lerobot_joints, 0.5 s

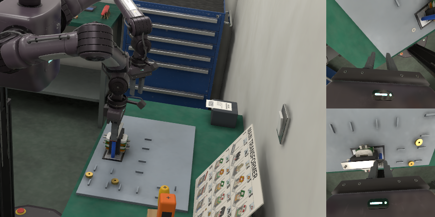R joints 113 16 -123 115 -57 9 5, 381 -48 110, -1 0 -100, 1 -100 0, 16. L joints 123 57 -131 121 -70 8 -74, 406 261 147, 0 0 -100, -68 -73 0, 31. Torso joints 740. Base. Camera 618 -1462 975, -5 89 -46, 99 11 12
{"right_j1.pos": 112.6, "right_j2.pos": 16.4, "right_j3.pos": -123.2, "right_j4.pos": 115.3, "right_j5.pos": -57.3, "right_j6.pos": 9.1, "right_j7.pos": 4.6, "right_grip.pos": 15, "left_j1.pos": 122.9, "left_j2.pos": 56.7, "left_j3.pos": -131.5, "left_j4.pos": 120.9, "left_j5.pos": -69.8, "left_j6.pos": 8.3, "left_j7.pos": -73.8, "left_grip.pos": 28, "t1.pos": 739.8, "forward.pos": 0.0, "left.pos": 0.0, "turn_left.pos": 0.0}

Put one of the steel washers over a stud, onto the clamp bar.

{"right_j1.pos": 112.5, "right_j2.pos": 16.9, "right_j3.pos": -123.3, "right_j4.pos": 115.4, "right_j5.pos": -56.9, "right_j6.pos": 9.0, "right_j7.pos": 4.3, "right_grip.pos": 28, "left_j1.pos": 122.9, "left_j2.pos": 56.6, "left_j3.pos": -131.5, "left_j4.pos": 120.9, "left_j5.pos": -69.8, "left_j6.pos": 8.3, "left_j7.pos": -73.8, "left_grip.pos": 28, "t1.pos": 739.8, "forward.pos": 0.0, "left.pos": 0.0, "turn_left.pos": 0.0}
